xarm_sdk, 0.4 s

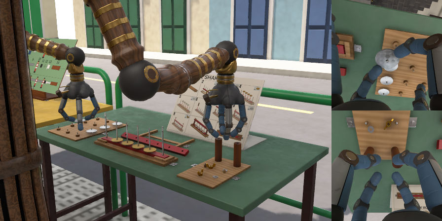R 537 -421 113, 0 0 -100, 71 70 0, 39, tips 0 -30 179, 29 0 179, 0 29 179, -29 0 179. L 389 237 78, 1 0 -100, -81 58 0, 40, tips 0 32 163, 130 0 171, 0 -28 163, -129 0 171. Base. Camera -557 -1135 520, 72 65 -24, 67 -74 -2
right.set_servo_cartesian([536.6, -421.1, 113.4, -179.9, 0.0, 134.5])
right.set_gripper_position(172)
right.move_thumb(0.0, -29.7, 178.8)
right.move_index(29.3, 0.0, 178.6)
right.move_middle(0.0, 29.4, 178.6)
right.move_ring(-29.3, 0.0, 178.6)
left.set_servo_cartesian([389.3, 237.3, 77.8, -179.7, 0.2, -125.7])
left.set_gripper_position(175)
left.move_thumb(0.0, 32.3, 163.1)
left.move_index(129.5, 0.3, 170.7)
left.move_middle(-0.2, -27.6, 162.7)
left.move_ring(-129.3, 0.2, 170.9)
base.move(0.0, 0.0, 0.0)

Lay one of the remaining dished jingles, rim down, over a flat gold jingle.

right.set_servo_cartesian([536.8, -421.4, 113.2, -180.0, 0.0, 134.5])
right.set_gripper_position(173)
right.move_thumb(0.0, -29.5, 178.7)
right.move_index(29.6, 0.0, 178.5)
right.move_middle(0.0, 29.7, 178.5)
right.move_ring(-29.6, 0.0, 178.5)
left.set_servo_cartesian([402.0, 158.1, 132.2, -180.1, 0.1, -133.2])
left.set_gripper_position(111)
left.move_thumb(0.0, 29.2, 161.1)
left.move_index(132.2, -0.8, 168.9)
left.move_middle(-0.2, -22.8, 159.8)
left.move_ring(-132.4, 0.2, 168.7)
base.move(0.0, -0.1, 0.0)
